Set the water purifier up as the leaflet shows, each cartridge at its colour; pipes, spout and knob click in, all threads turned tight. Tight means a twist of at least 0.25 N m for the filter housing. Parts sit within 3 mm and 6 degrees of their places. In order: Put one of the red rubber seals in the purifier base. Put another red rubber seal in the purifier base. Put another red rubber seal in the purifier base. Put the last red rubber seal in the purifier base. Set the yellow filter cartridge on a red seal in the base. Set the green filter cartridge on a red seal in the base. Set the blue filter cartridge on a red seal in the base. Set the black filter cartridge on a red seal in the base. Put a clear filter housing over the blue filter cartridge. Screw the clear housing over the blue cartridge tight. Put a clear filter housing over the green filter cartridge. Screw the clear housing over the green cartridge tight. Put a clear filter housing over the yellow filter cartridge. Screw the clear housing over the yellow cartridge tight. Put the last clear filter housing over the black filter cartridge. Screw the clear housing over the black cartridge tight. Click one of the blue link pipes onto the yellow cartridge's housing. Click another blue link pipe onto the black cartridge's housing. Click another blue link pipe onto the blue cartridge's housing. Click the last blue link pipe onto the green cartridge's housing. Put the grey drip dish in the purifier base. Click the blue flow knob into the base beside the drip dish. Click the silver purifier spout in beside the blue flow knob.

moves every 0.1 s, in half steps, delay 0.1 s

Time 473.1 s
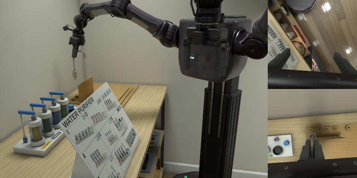C519 R406573621473596507522499598009e485499570 L552549435500600500568500427110e626477456

R482510393499500496500
R482512393499500496500
R482514393497500497500
R485518396497500497500
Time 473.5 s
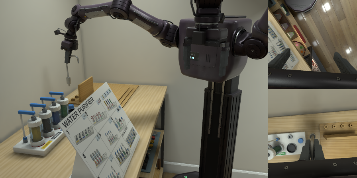C519 R401577597476597506522499597009e486501561 L552549435500600500568500427110e626477456

R485524396499500496500
R484532398499500496500
R484540405
R490548426498500499500
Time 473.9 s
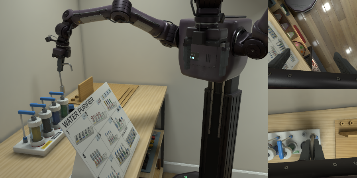C519 R397583577479598506522499597009e486504556 L552549435500600500568500427110e626477457

R494550447498500499500
R498542471
R503530489
R504514499
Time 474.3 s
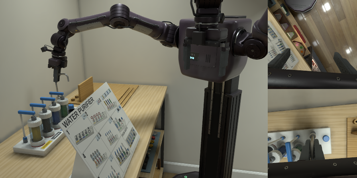C519 R395593567480598505523500597009e485511553 L552549435500600500568500427110e626477457

hold
hold
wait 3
R505496503
hold
